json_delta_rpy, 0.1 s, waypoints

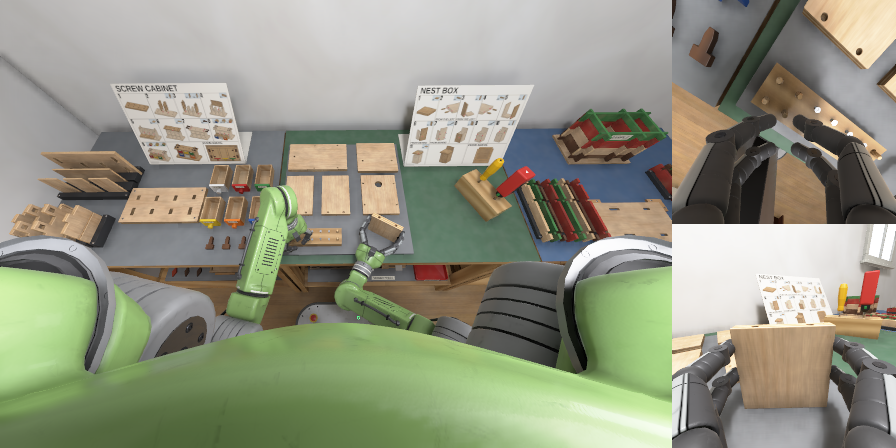R 402 -166 82, 87 -50 1, -50 -87 -1, 102, tips 18 -59 147, 18 59 147, -18 59 147, -18 -59 147. L 360 134 76, 0 -1 -100, 58 -81 1, 17, tips 18 17 147, 18 -16 147, -18 -16 147, -18 16 147. Base. Head 0 65. Camera 92 0 787, 42 0 -91, 0 -100 0

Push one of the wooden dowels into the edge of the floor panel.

{"right": {"position": {"x": 0.3, "y": 0.3, "z": 0.1}, "grip": 0.70, "thumb": {"thumb_x": 0.0, "thumb_y": 47.7, "thumb_z": -6.2}, "index": {"index_x": 0.0, "index_y": -68.1, "index_z": -18.0}, "middle": {"middle_x": 0.0, "middle_y": -69.1, "middle_z": -18.2}, "ring": {"ring_x": 0.0, "ring_y": 70.9, "ring_z": -19.0}}, "left": {"position": {"x": 0.8, "y": -0.3, "z": -16.5}, "rotation": {"roll": -0.1, "pitch": 0.0, "yaw": 0.2}, "grip": 0.13, "thumb": {"thumb_x": 0.0, "thumb_y": 0.3, "thumb_z": 0.4}, "index": {"index_x": 0.0, "index_y": -0.3, "index_z": 0.1}, "middle": {"middle_x": 0.0, "middle_y": -0.3, "middle_z": 0.1}, "ring": {"ring_x": 0.0, "ring_y": 0.3, "ring_z": 0.1}}, "base": {"forward": 0.1, "left": 0.2, "turn_left": 0.0}, "head": {"pan": 0.4, "tilt": -0.2}}
